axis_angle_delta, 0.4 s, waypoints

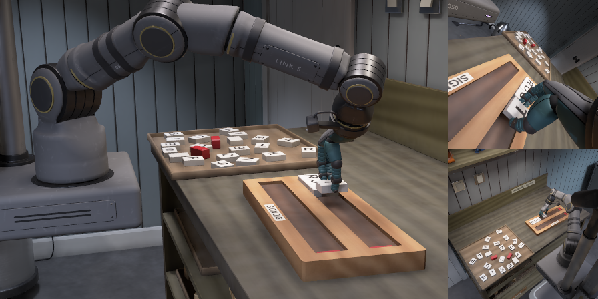R 496 -179 61, 0 0 -100, 6 100 0, 29, tips 13 18 104, 18 59 106, 3 59 105. Base. Camera 93 -1166 369, 21 95 -23, 98 -22 -3

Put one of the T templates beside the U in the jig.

position: 0.3 0.2 -1.7; gripper: 1.5; thumb: 0.1 1.3 -0.3; index: 0.0 -0.9 -0.2; middle: 0.0 -0.5 -0.1
